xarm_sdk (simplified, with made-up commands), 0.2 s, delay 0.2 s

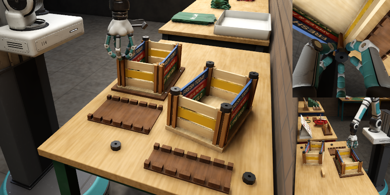R 385 147 163, -1 0 -100, -36 -93 1, 46, tips 0 -31 146, 30 -10 146, 18 25 147, -18 25 146, -30 -10 146. Base. Camera 866 -762 558, -32 80 -51, 93 38 0
arm.set_servo_cartesian([385.0, 146.9, 162.9, 179.7, 0.2, -20.9])
arm.set_gripper_position(248)
arm.move_thumb(0.0, -31.0, 146.4)
arm.move_index(29.6, -9.9, 146.5)
arm.move_middle(18.4, 25.0, 146.8)
arm.move_ring(-18.4, 25.2, 146.3)
arm.move_little(-29.7, -9.5, 146.3)
base.move(0.0, 0.0, 0.0)

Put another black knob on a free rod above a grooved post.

arm.set_servo_cartesian([390.9, 132.8, 189.3, 179.7, 0.1, -17.9])
arm.move_thumb(0.0, -30.9, 146.5)
arm.move_index(29.8, -9.8, 146.1)
arm.move_middle(18.3, 24.9, 146.8)
arm.move_ring(-18.6, 25.2, 146.3)
arm.move_little(-30.1, -9.5, 146.2)
